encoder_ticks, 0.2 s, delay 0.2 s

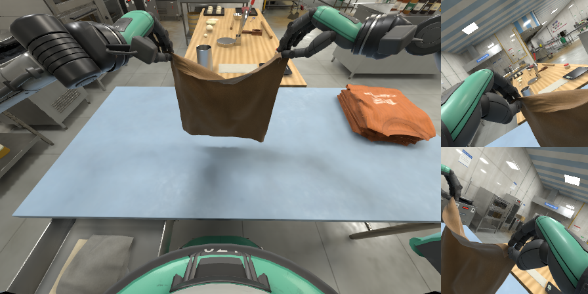R joints 45 69 -26 118 98 -33 -4, 520 -160 1186, 41 56 -73, 60 44 67, 0, tips 17 45 121, 21 59 125, 4 59 124, -13 55 122, -28 57 109. L joints 64 65 -48 135 27 -58 66, 519 132 1181, 63 -23 -74, -74 11 -67, 0, tips 16 -43 122, 21 -58 125, 4 -56 124, -13 -53 122, -27 -55 109. Torso joints 286. Base. Head 0 48. Camera 113 0 1333, 61 0 -80, 0 -100 0
2563,2835,1756,3387,3158,1672,2000,0,17,45,121,21,59,125,4,59,124,-13,55,122,-28,57,109,2771,2782,1505,3585,2352,1386,2796,0,16,-43,122,21,-58,125,4,-56,124,-13,-53,122,-27,-55,109,286,0,0,2048,2048,2594

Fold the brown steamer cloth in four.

2516,2868,1775,3410,3184,1704,1980,0,16,51,119,21,52,122,4,57,123,-13,55,122,-28,57,109,2738,2816,1509,3616,2328,1401,2823,0,16,-52,118,20,-49,122,4,-54,123,-13,-53,122,-27,-55,109,286,0,0,2048,2047,2594
